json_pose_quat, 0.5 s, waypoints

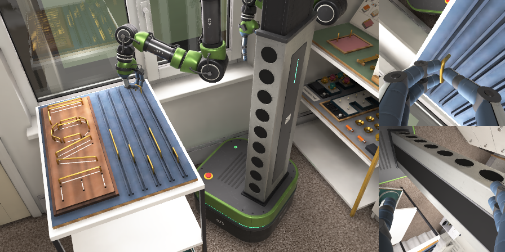R 66 -145 910, -65 27 -71, -76 -20 62, 126, tips 0 -75 146, 12 74 147, -12 74 147. L 365 332 888, 1 -33 -94, -2 94 -33, 1, tips 0 9 145, 12 -9 146, -12 -9 147. Base. Camera -614 1145 1754, 49 -56 -67, -78 -62 -5
{"right": {"position": [0.066, -0.145, 0.910], "rotation": [0.125, 0.686, -0.621, -0.358], "gripper": 0.126, "thumb": [0.000, -0.075, 0.146], "index": [0.012, 0.074, 0.147], "middle": [-0.012, 0.074, 0.147]}, "left": {"position": [0.365, 0.332, 0.888], "rotation": [0.005, -0.011, 0.986, -0.166], "gripper": 0.001, "thumb": [0.000, 0.009, 0.145], "index": [0.012, -0.009, 0.146], "middle": [-0.012, -0.009, 0.147]}, "base": [0.000, 0.000, 0.000]}

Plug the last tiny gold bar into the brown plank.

{"left": {"position": [0.368, 0.391, 0.888], "rotation": [0.153, -0.472, 0.827, -0.264], "gripper": 0.000, "thumb": [0.000, -0.001, 0.141], "index": [0.012, -0.001, 0.143], "middle": [-0.012, 0.000, 0.143]}}
